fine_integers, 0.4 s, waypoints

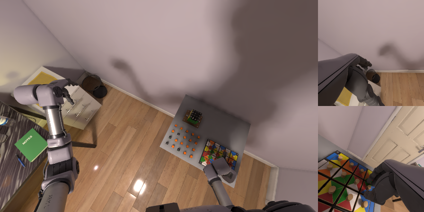R 49 -421 33, 1 -2 -100, -67 -74 1, 21, tips 15 27 124, 22 63 125, 5 63 125, -12 41 58, -27 38 53. L 593 425 338, 0 0 -100, -100 0 0, 96, tips 15 12 123, 26 -105 124, 5 -106 125, -16 -106 122, -40 -102 103. Base. Camera 215 -8 946, 36 -5 -93, -14 -99 0
4895,-42063,3299,29180,-11251,301,2095,1491,2738,12446,2190,6329,12545,500,6338,12516,-1159,4142,5847,-2732,3834,5311,59266,42461,33787,-22212,22211,-1,9600,1502,1198,12309,2592,-10543,12444,500,-10620,12530,-1612,-10636,12167,-3973,-10203,10318,0,0,0

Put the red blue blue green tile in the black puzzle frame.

6202,-43827,8752,30955,-5914,858,3447,1516,2224,12433,2256,7073,12544,500,7067,12514,-1146,4007,6546,-2733,3790,5858,59265,42453,33754,-22213,22211,3,9600,1501,1198,12309,2592,-10543,12444,500,-10620,12530,-1612,-10636,12167,-3973,-10203,10318,0,1,0
